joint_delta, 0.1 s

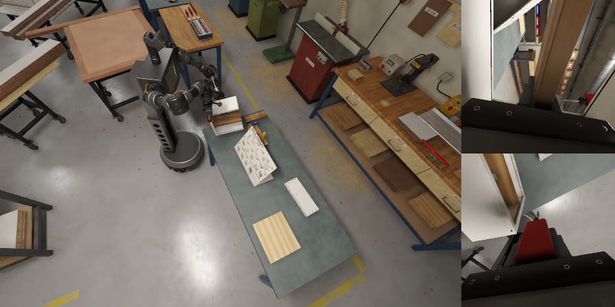R joints 128 35 -116 121 -72 25 -24, 454 -251 433, -1 0 -100, 28 -96 0, 42. L joints 53 17 -99 72 19 23 -43, 565 -89 205, 25 -97 0, -22 -6 97, 16. Torso joints 870. Base. Camera 671 -1170 1575, -2 48 -88, 99 10 4

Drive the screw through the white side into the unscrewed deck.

R502501502504500500504490 L481506538515466502605484 B500500500
